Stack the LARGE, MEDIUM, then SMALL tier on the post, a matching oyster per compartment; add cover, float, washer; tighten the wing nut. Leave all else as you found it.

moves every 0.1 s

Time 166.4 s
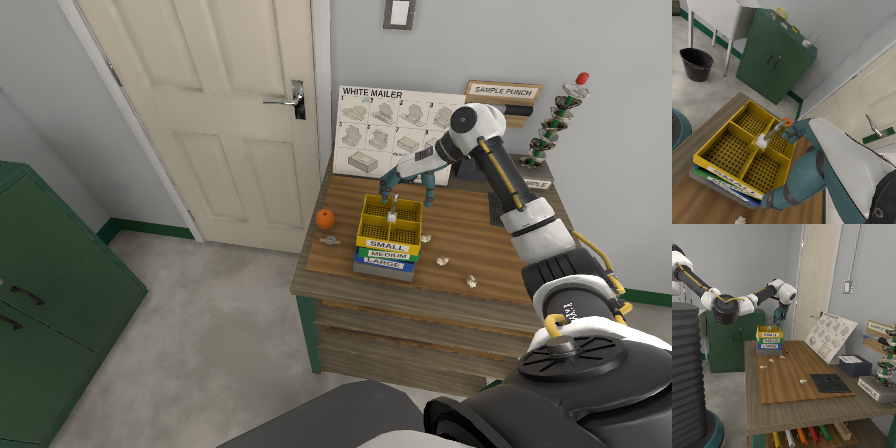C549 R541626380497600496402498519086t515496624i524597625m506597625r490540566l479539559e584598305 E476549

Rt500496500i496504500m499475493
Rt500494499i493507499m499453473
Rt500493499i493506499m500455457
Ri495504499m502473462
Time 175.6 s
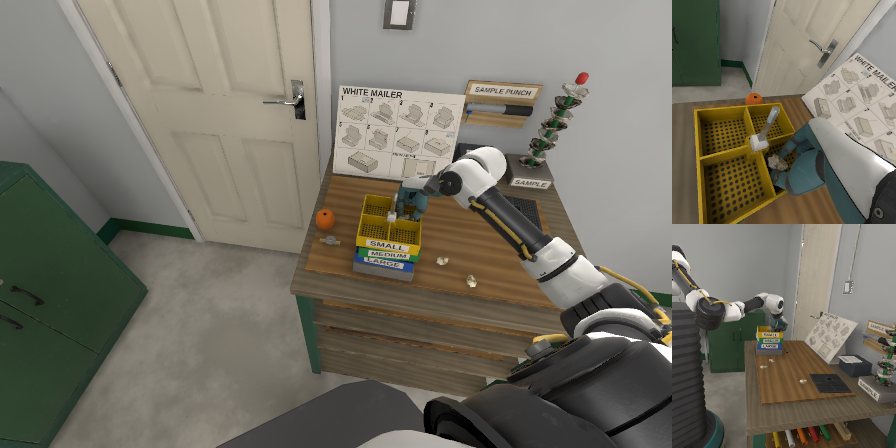C549 R543638378483598487445502584010t516528625i516561626m507544568r490542560l478541555e594601291 E476549

Rt500504499i501495499
Rt500501500i500498500
Rt500499500i500501500
Rt500497500i499503500
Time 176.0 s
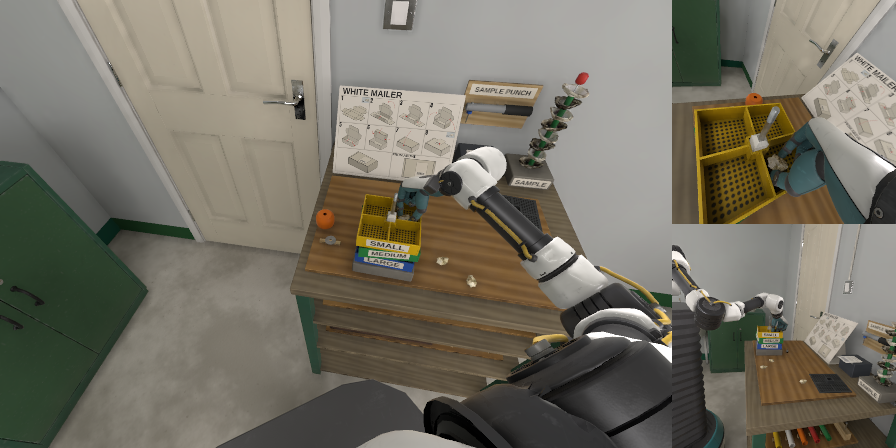C549 R543638378483598487445502584012t516526625i516562626m507544568r490542560l478541555e594601291 E476549

Rt500495500i499505500
Rt500490500i500513499m500500502r500500502l500500502
R499499500t500495499i500514498r500498503
Rt500499499i500512498m500500502r500498503
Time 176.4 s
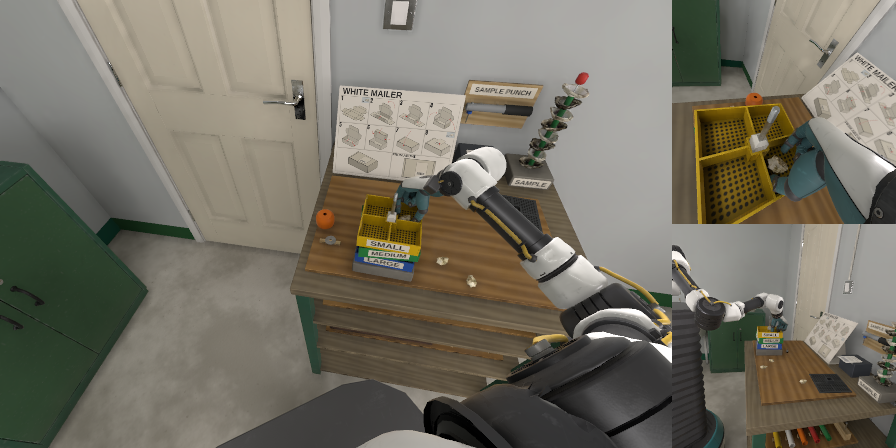C549 R543639379484598487445502584023t516521624i515573625m507544569r490541563l478541556e594601291 E476549

Ri500503499m500500502r500499503l500500502
Rt499501500i500502501m500500505r500500503l501498503
Rt499504500i500496501m500500503r500500501l501499502
Rt500505499i501495500m500500498r500500498l501500498
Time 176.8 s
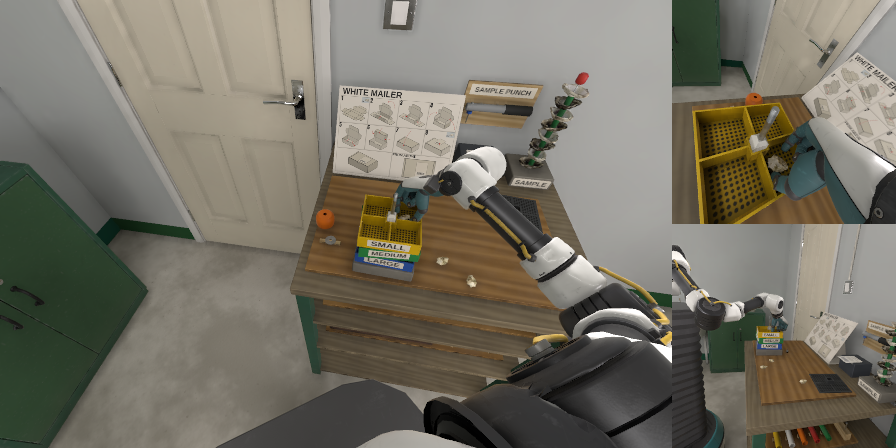C549 R543639379484598487445502584019t515525624i515573625m507544573r490540565l479539559e594601291 E476549

Rm500500497
Rt500496500i500501500m500500502r500500501l500499501
Ri499502501m500500505l500500502
Rm500500504l500500502
